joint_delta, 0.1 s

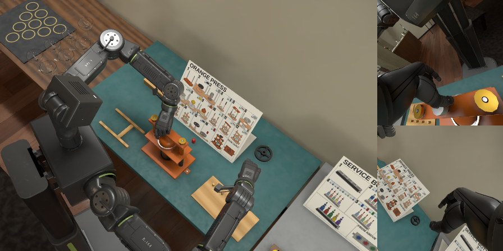R joints 119 83 -117 108 113 -29 -22, 560 -314 377, 35 25 -91, 74 52 42, 23, tips 12 15 104, 13 64 105, 5 37 62, -8 34 55, -18 33 50. L joints 100 29 -112 99 135 -67 -91, 420 42 250, -1 0 -100, 81 58 -1, 29, tips 18 -10 105, 12 -68 105, 6 -36 62, -8 -34 55, -18 -32 49. Torso joints 801. Base. Camera 32 -661 1622, 31 42 -85, 84 -54 5

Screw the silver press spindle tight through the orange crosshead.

R501502500500500499499501t500500500i500500500m500500499r500500499l500500500 L490482509438509466472502t495501500i500500500m500500500r500500500l500500500
